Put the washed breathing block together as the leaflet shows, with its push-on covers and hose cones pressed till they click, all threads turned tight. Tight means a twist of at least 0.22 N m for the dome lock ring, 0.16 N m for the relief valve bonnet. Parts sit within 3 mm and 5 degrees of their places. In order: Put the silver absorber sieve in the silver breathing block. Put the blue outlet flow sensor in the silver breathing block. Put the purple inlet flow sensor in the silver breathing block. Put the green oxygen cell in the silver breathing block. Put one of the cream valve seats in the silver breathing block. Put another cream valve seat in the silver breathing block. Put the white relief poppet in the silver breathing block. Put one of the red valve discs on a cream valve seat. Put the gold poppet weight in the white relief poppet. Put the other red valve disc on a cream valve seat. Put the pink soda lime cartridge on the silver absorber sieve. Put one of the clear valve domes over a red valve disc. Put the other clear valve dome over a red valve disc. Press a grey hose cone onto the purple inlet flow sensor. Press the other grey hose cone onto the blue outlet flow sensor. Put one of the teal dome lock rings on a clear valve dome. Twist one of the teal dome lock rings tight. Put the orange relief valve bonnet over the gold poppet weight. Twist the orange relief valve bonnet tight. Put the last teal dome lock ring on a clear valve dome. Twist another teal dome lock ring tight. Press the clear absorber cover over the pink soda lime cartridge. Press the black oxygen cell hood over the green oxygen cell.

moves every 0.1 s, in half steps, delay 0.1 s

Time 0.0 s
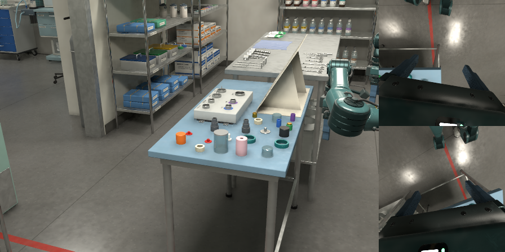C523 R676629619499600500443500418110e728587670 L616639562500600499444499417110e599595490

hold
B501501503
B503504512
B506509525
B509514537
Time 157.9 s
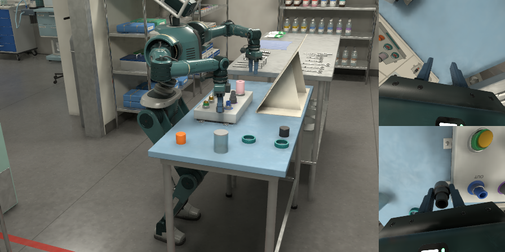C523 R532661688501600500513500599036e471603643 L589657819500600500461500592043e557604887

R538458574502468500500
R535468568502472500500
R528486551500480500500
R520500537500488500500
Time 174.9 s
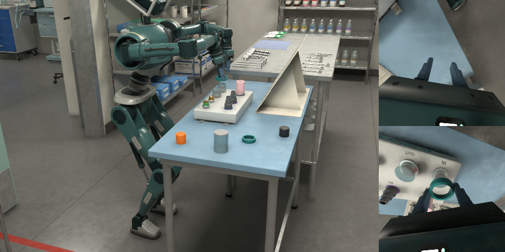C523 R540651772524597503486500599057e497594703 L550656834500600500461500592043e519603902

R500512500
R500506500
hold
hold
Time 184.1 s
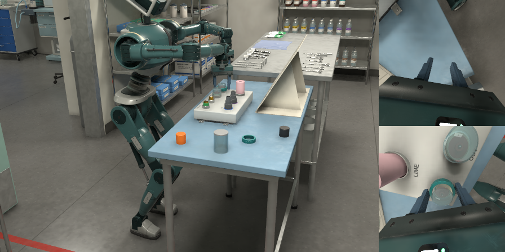C523 R540665771501600500403500474064e500600710 L550656834500600500461500592043e519603902

R500500500500390500500
R500500500500390500500
R500500500500392500500
R500500500500392500500
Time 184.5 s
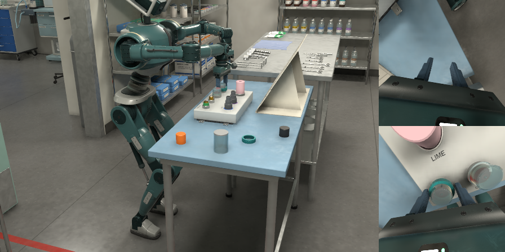C523 R540665771501600500454500411064e500601710 L550656834500600500461500592043e519603902

R500500500500392500500
R500500500500392500500
R500500500500392500500
R500500500500390500500
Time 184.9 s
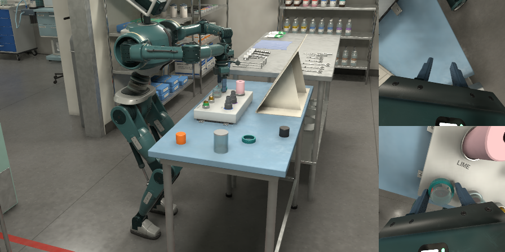C523 R540665771501600500534500406064e500602709 L550656834500600500461500592043e519603902

R500500500500390500500
R500500500500390500500
R500500500500392500500
R500500500500392502500
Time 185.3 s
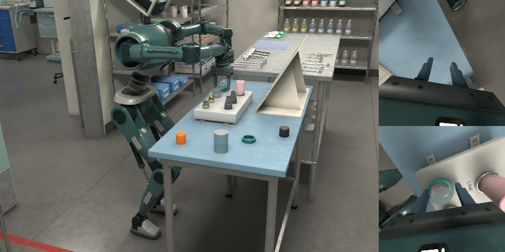C523 R540665771501600500592499462064e500602709 L550656834500600500461500592043e519603902

R500500500500392502500
R500500502500390500500
R498500500500390500500
R498500500500392500500
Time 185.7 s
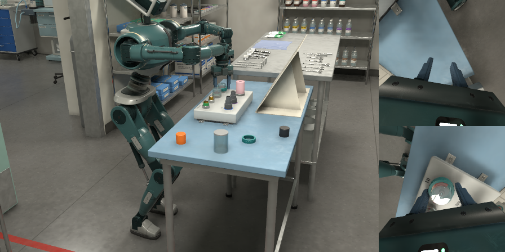C523 R540665771500600500591500542064e500603710 L550656834500600500461500592043e519603902

R500500500502392500500
R502500500500390500500
R500500500500390500500
R500500500500392500500
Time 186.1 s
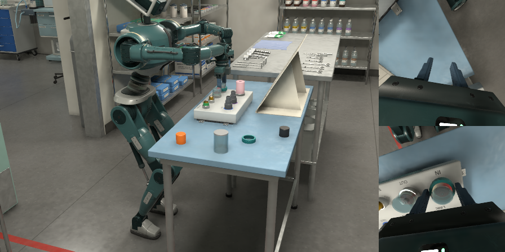C523 R540665771501600500530500595064e500603709 L550656834500600500461500592043e519603902

R500502500500392500500
R500500500500392500500
R500500500500398500500
R500500500500436500500
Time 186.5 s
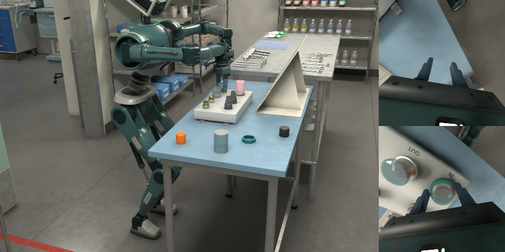C523 R540665771501600500450500587064e500603709 L550656834500600500461500592043e519603902

hold
hold
R500500500500500500489
hold
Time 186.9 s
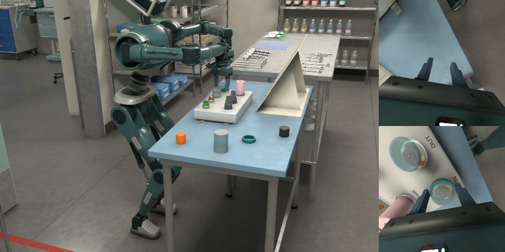C523 R540665771500600500428500569064e500604709 L550656834500600500461500592043e519603902

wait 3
R502500498500500500495
hold
hold
R502500498498544500500
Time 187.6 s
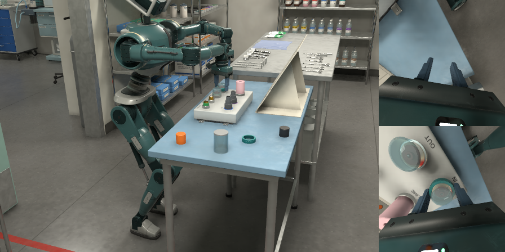C523 R540665771500600500428500569057e500604709 L550656834500600500461500592043e519603902

R502500498498588500500
R502500498500602500500
R502500498500602500500
R502500498498604500500
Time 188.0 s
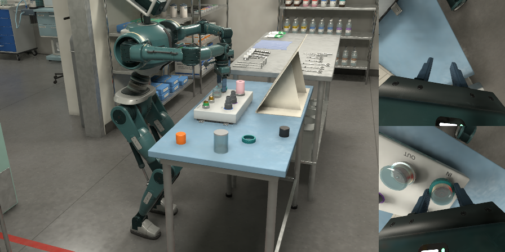C523 R540665771500600500480500598057e500604709 L550656834500600500461500592043e519603902

R502500498498604500500
R502500498498604500500
R502500498498602500500e500492498
R502500496498604500500
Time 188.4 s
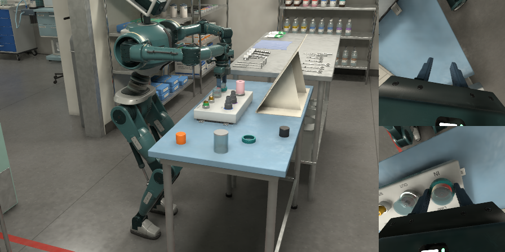C523 R540665771500600501554500584057e500604709 L550656834500600500461500592043e519603902

R502500496498604500500
R502500496498604500500
R502500496498602500500
R502500496498602502500
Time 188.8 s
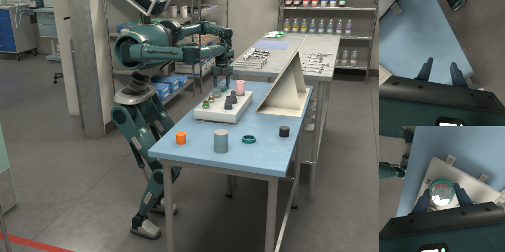C523 R540665771501600501597499522057e500603709 L550656834500600500461500592043e519603902

R500500496498604502500
R500500496498604502500
R500500496498604502500
R500500496500604502500
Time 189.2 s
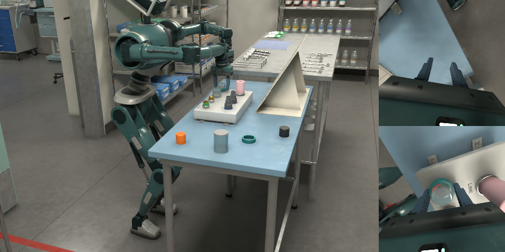C523 R540665771501600500585499448057e500603709 L550656834500600500461500592043e519603902

R500500496500604500500
R500500496500604500500e500492500
R500500498500604502500
R500500498500604502500
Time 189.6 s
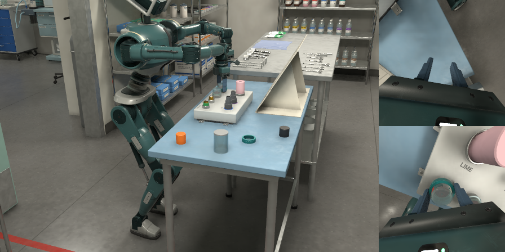C523 R540665771501600500524500403057e500602709 L551656834500600500461500592043e519603902

R500500498500604500500
R500500498500602500500
R500500498500600500500
R500500498500602500500
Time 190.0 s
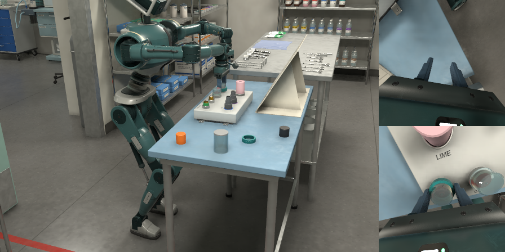C523 R540665771500600500449500414057e500601710 L550656834500600500461500592043e519603902

R500500498500602500500
R500500498500602500500
R500500498500602500500e502490504
R500500498500602500500
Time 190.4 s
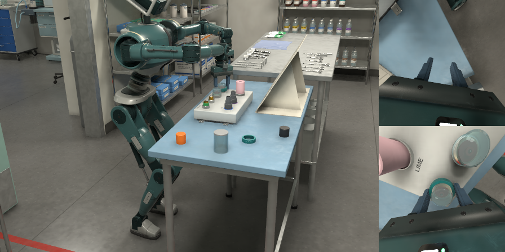C523 R540665771500600500403500474057e500601710 L550656834500600500461500592043e519603902

R500500498500594500510
R502500498498560500506
hold
hold
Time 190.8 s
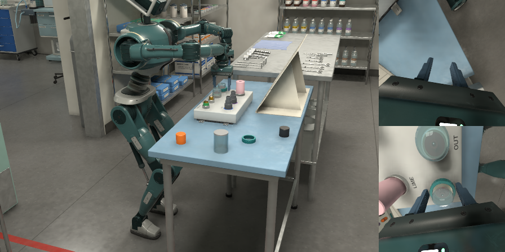C523 R540665771501600499404501529063e500599710 L550656834500600500461500592043e519603902

R498500502502492500500
R498500502502454500500
R500500500500412500500
R500500500500394500500
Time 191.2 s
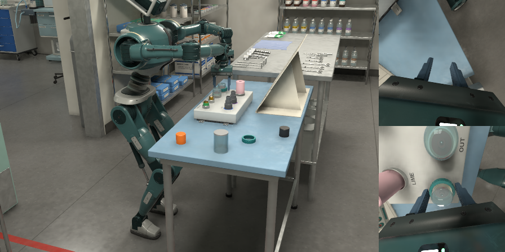C523 R540665771500600500400500506063e500600710 L550656834500600500461500592043e519603902

R500500500500392500500
R500500500500392500500
R500500500500390500500
R500500500500390500500
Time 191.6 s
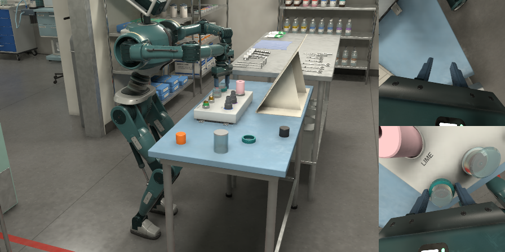C523 R540665771500600500428500430063e500601710 L550656834500600500461500592043e519603902

R500500500500392500500
R500500500500392500500
R500500500500390500500
R500500500500390500500
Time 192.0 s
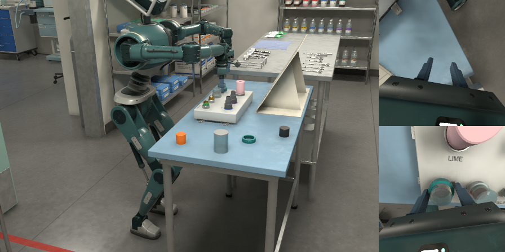C523 R540665771500600500503500400063e500601710 L550656834500600500461500592043e519603902

R500500500500392500500
R500500500500392500500
R500500500502390500500
R500500500502392500500
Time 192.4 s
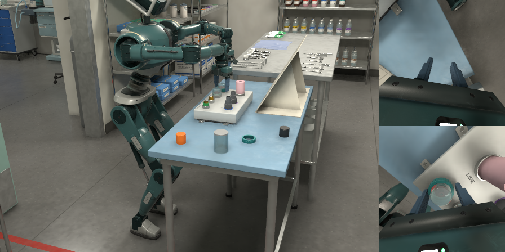C523 R540665771500600500576499435063e500602710 L550656834500600500461500592043e519603902

R500500500500392500500
R500500502500390500500
R500500502500390500500
R500500500500392500500
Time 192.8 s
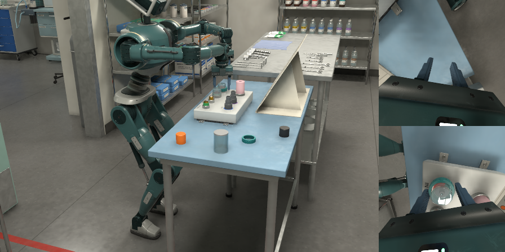C523 R540665771500600500599500512063e500603709 L550656834500600500461500592043e519603902

R500500500500392500500
R500500500500392500500
R500500500500390500500
R500500498500390500500
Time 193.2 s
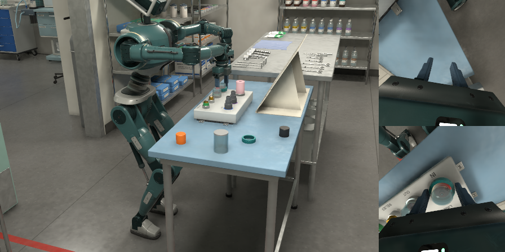C523 R540665771501600500558500581063e500603709 L550656834500600500461500592043e519603902

R500500498500392500500
R500500500500392500500
R500500500500390500500
R500500500500390500500
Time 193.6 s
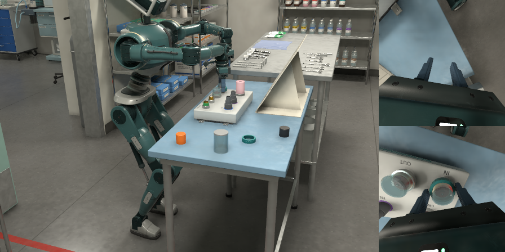C523 R540665771501600500479500598063e500603709 L550656834500600500461500592043e519603902

R500500500500400500500
R500500500500438500500
R500500500500478500500
hold
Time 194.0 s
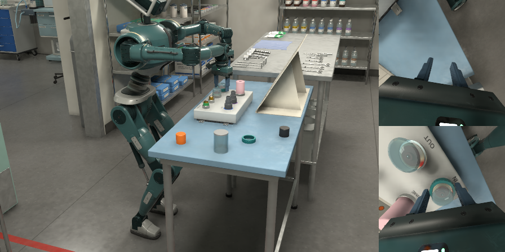C523 R540665771500600500428500570063e500604709 L550656834500600500461500592043e519603902

R500500500500500500490
hold
hold
hold
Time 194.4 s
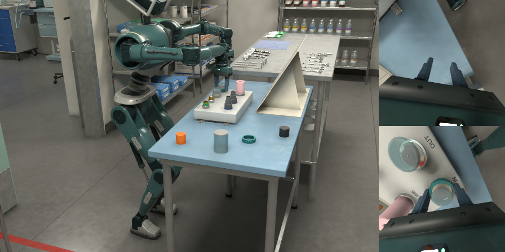C523 R540665771500600500428500569057e500604709 L550656834500600500461500592043e519603902

hold
R502500498498502500496
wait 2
R502500498500546500500
R502500498500592500500
